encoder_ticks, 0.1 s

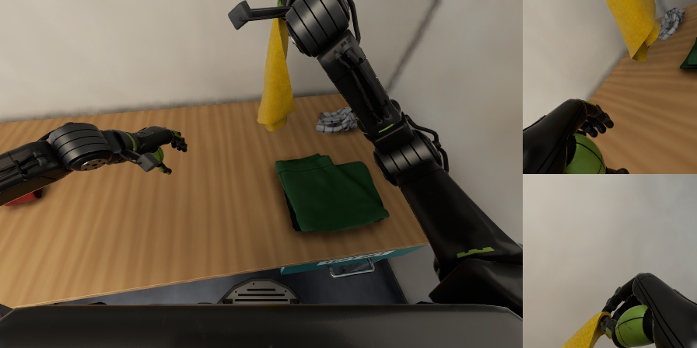R joints 70 13 -43 104 -1 -81 45, 626 -50 1248, 76 3 -64, 64 2 76, 0, tips 17 44 122, 20 58 125, 2 49 127, -13 47 122, -27 49 109. L joints 59 75 -65 130 51 -53 42, 448 237 969, 16 -5 -99, -92 34 -16, 60, tips 15 -10 125, 21 -84 126, 4 -85 125, -12 -85 122, -27 -87 109. Torso joints 429. Base. Head 0 54. Camera 97 -1 1388, 58 0 -81, 0 -100 0
2849,2196,1555,3227,2040,1126,2559,0,17,44,122,20,58,125,2,49,127,-13,47,122,-27,49,109,2720,2897,1309,3522,2632,1440,2528,60,15,-10,125,21,-84,126,4,-85,125,-12,-85,122,-27,-87,109,429,0,0,2048,2047,2666

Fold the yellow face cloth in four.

2849,2196,1555,3227,2040,1125,2559,0,19,68,110,20,43,119,5,39,120,-13,48,122,-27,49,109,2720,2898,1309,3523,2632,1441,2528,59,15,-10,125,21,-84,126,4,-85,125,-13,-85,122,-28,-87,109,429,-22,49,2060,2047,2666
